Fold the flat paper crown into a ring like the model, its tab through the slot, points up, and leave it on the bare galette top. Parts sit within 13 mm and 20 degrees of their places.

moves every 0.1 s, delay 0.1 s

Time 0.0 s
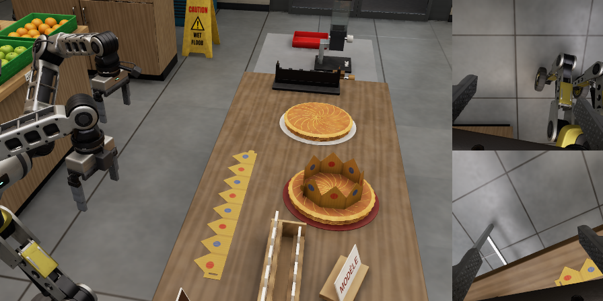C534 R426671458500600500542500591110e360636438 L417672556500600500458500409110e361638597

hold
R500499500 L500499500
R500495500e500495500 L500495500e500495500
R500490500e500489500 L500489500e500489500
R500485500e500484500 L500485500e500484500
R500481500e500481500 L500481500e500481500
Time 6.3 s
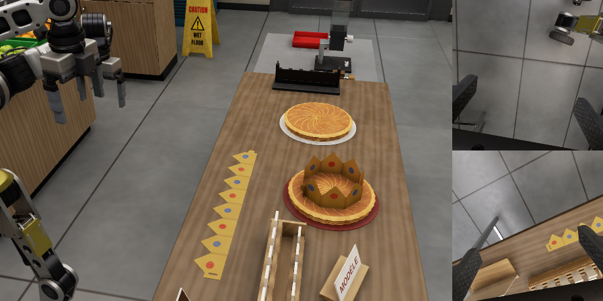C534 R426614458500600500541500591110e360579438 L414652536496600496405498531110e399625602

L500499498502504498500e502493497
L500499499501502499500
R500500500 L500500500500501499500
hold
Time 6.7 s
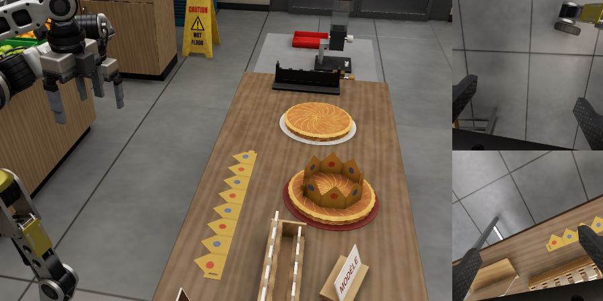C534 R426614458500600500541500591110e360579438 L414652535500600500408500538110e401623601

L500500500
hold
B500500501
B501500507
B504500518
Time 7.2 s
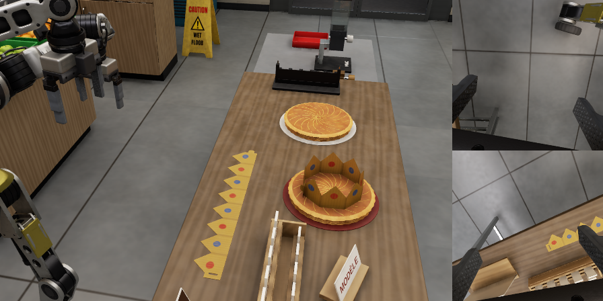C534 R426614459500600500541500591110e360579438 L414652535500600500408500538110e401623601

B507500531
R501500501 B509500542
L500500501 B510501552
R500500501 B512501560
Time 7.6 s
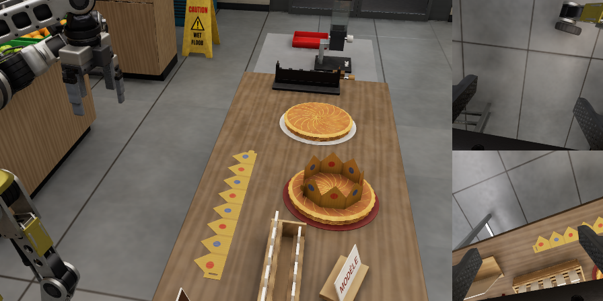C534 R434614471500600500529500596110e371579442 L412652545500600500404500526110e390623609

B514501567
B515501572
B515501575
R500500501 B515501576
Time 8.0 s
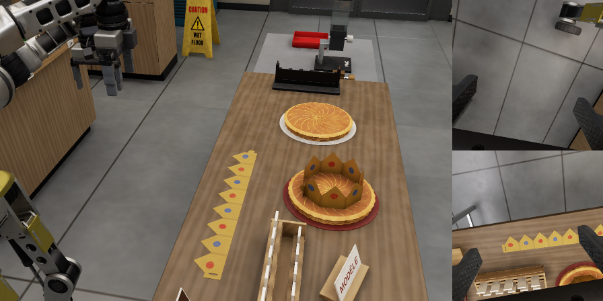C534 R443614495500600500508500600110e388579453 L405652562500600500400500505110e370623620

L499500501 B515501574
B515501571
L500500500 B513501565
B512501558
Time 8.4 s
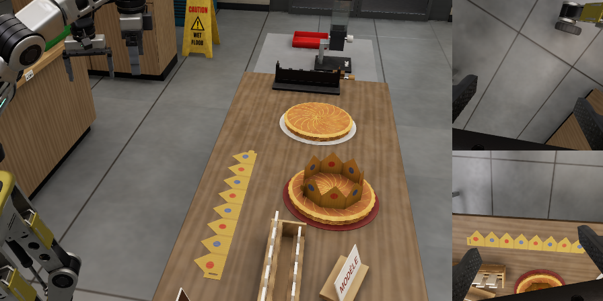C534 R447614517500600500488500599110e400579463 L397652576500600500401500485110e353623625

B510500549
B508500539
R500500499 L501500499 B505500528
B503500516
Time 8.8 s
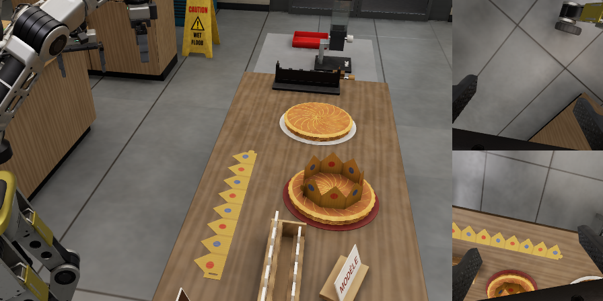C534 R447614534500600500474500596110e409579476 L388652585500600500404500471110e336623627

R500499498 L501500499 B503500504
B509500490
B521500477
B534499465
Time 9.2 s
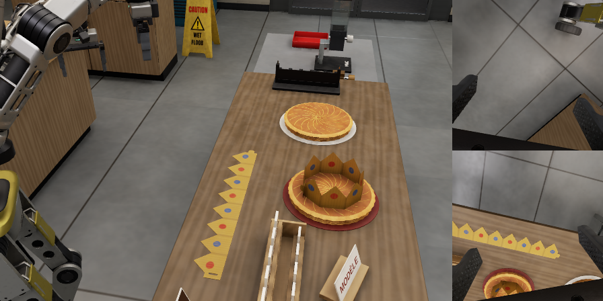C534 R449613533500600500475500597110e411579476 L392652584501600500404501472110e338623627

B544498454
B552497445
R501501498 L501500499 B558497438
B562497434
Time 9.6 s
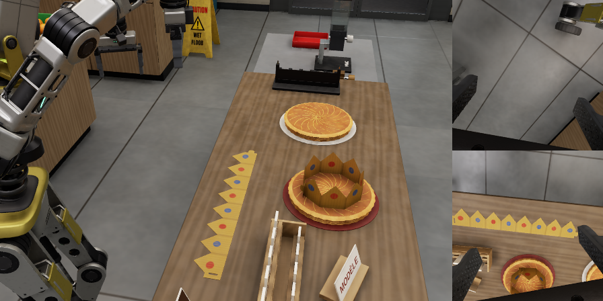C534 R474614520500600500489500599110e425579470 L425652580500600500401500486110e373623630

B564496433
B562496435
L500499499 B558496438
B551497444
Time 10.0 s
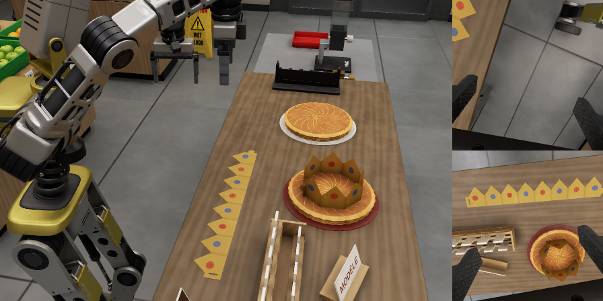C534 R504614497500600500510500600110e446579458 L468652566500600500400500507110e427623625

B543498454
B533499465
B522499476
R498499502 L498500501 B510500489
